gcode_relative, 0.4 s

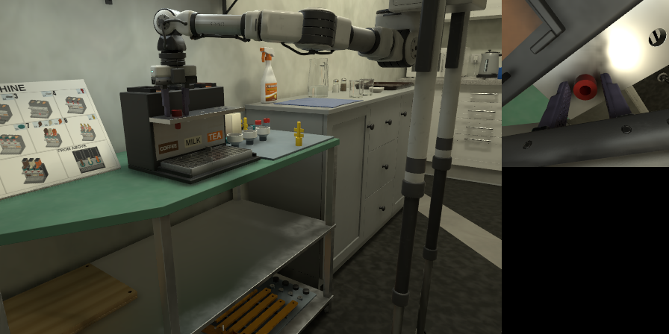R 644 514 979, 1 0 -100, -39 -92 0, 40. Base. Camera -147 1172 1103, 61 -74 -27, -78 -63 -3

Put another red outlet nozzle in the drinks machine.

G91 G1 X0.3 Y-1.5 Z14.3
